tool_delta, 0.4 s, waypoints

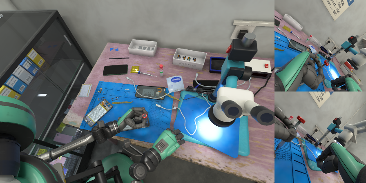R 61 644 171, 49 79 37, 56 -61 56, 0, tips 13 40 123, 21 48 125, 4 50 125, -12 51 122, -28 53 109. L -44 613 231, 97 11 -23, -23 0 -97, 0, tips 19 -38 105, 20 -54 107, 7 -45 63, -10 -43 56, -22 -41 51. Camera 694, -13 84 52, 99 15 0

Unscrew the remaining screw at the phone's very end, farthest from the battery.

R500500501500500500501t502503500i500502500m500500500r500500500l500501500 L504499499500500500500t501485491i502515489m500500500r500500500l501500501
